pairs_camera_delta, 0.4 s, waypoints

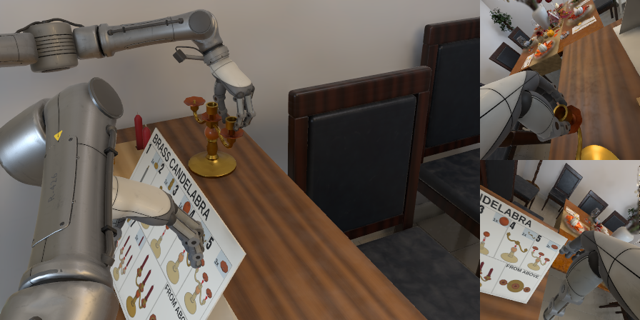R -128 133 758, -2 85 53, 97 -12 22, 104, tips 9 -10 133, 25 112 135, 7 113 135, -11 113 131. L -19 -95 1327, -2 85 53, -79 -34 51, 26, tips 15 -29 134, 26 -72 136, 7 -71 135, -11 -47 60. Base. Camera 806, 2 -85 -53

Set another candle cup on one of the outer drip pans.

R: position x=+0 y=-1 z=+0 | L: position x=+0 y=+1 z=+2 rotation rx=+0.9 ry=-29.6 rz=-18.4 grip=+6 thumb thumb_x=+0 thumb_y=+3 thumb_z=+0 index index_x=+0 index_y=-3 index_z=+0 middle middle_x=+0 middle_y=-3 middle_z=+0 ring ring_x=+0 ring_y=+1 ring_z=+0
